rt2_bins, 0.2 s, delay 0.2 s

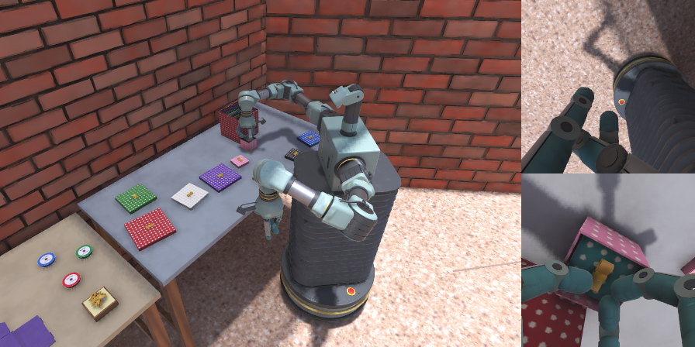R 428 -412 884, 0 1 -100, 71 70 0, 15, tips 0 -23 132, 8 7 132, -10 7 131. L 402 421 1085, 0 0 -100, 69 -72 0, 32, tips 0 -34 130, 16 -14 157, -15 -7 155. Base. Camera 487 1148 1936, -6 -76 -64, -100 9 -1

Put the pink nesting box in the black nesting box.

0 128 128 135 128 128 128 214 128 129 128 128 128 128 128 128 129 128 128 128 128 128 128 197 128 128 128 128 128 128 128 128 128 128 128 128
